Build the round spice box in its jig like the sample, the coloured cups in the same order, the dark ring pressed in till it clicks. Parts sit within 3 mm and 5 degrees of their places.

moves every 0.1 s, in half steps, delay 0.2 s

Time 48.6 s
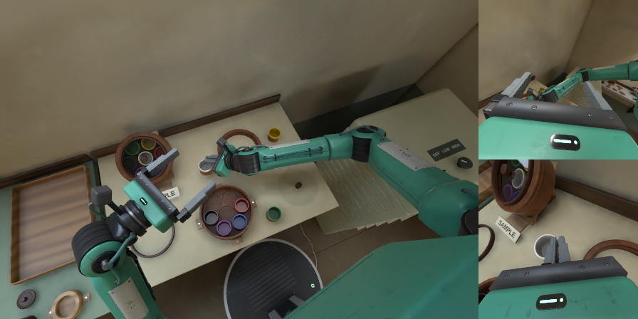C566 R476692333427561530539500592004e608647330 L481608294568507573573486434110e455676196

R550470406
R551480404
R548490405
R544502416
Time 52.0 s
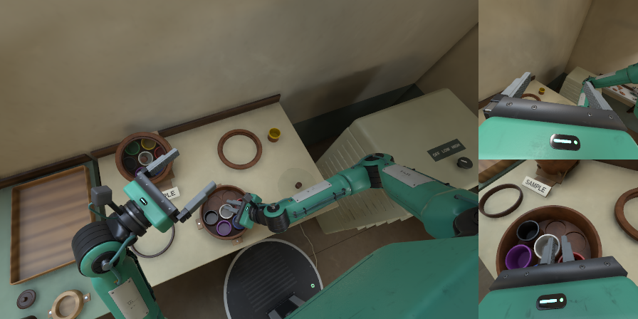C566 R495705295427561532538497592013e620663314 L481608294568507573573486434110e455676196

R503478499
R507464509
R523460535498502499503
R541464559498506499510
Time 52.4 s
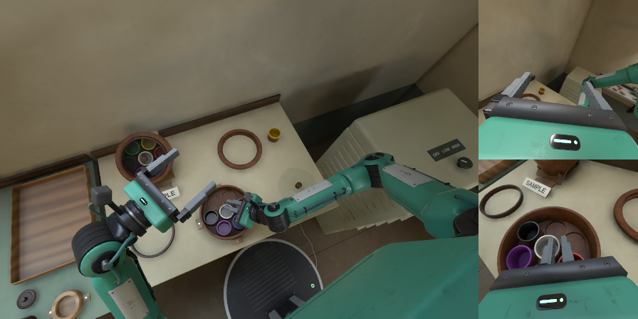C566 R496702295427561532538497592013e621661316 L481608294568507573573486434110e455676196

R552472576500514500500
R557482585500520500500
R557486589499522502500
R558488592499524502500
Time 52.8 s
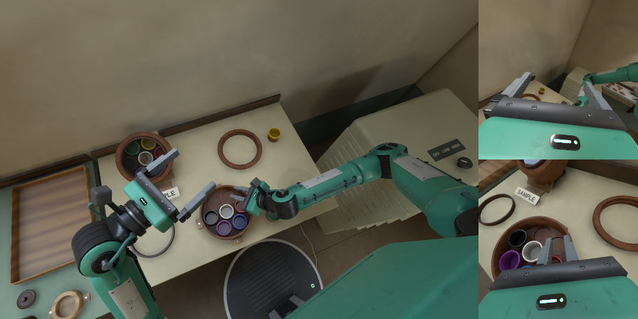C566 R505695309430561536545498589023e632653321 L481608294568507573573486434110e455676196

R559492590500524500500
R560494588500524500500
R559496590500524500500
R559498590498526499500
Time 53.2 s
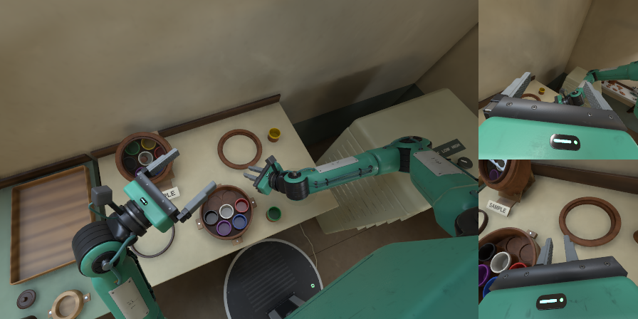C566 R518693329437561548560499580023e643646322 L481608294568507573573486434110e455676196

R560498588498526499500
R560500588500524500500
R558504587500520500500
R555508580500516500500
